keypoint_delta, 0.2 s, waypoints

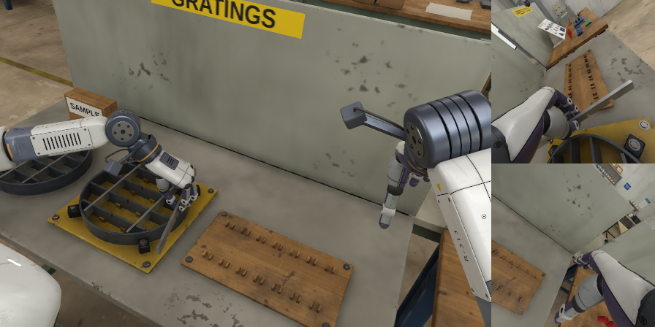R 264 398 428, 0 100 0, 45 0 89, 96, tips 15 -12 123, 21 106 124, 4 106 125, -13 107 122, -28 104 102. L -114 634 615, 6 100 -1, -98 6 18, 0, tips 15 -38 124, 24 -53 125, 5 -54 125, -10 -42 57, -22 -41 51. Camera 734, 4 63 78, 100 -7 0

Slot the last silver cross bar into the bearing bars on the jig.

R499500500500500500500500500 L459494532504500498495501497t502479491i497511496m500511494r499500500l500500500
